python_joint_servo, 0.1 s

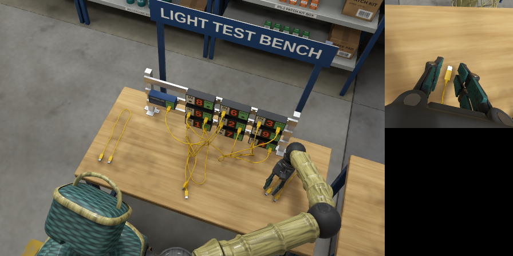R joints 89 67 57 76 118 81 -145, 617 -609 883, -41 29 -87, 58 82 0, 36. Torso joints 813. Base. Camera -192 -264 2591, 54 4 -84, 11 -99 3
arm.servo_j([1.559, 1.168, 0.996, 1.334, 2.065, 1.415, -2.526])
arm.gripper.move(0.036)
torso.move(0.813)
base.move(0.000, 0.000, 0.000)

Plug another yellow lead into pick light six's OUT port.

arm.servo_j([1.527, 1.148, 0.993, 1.313, 2.076, 1.388, -2.538])
arm.gripper.move(0.025)
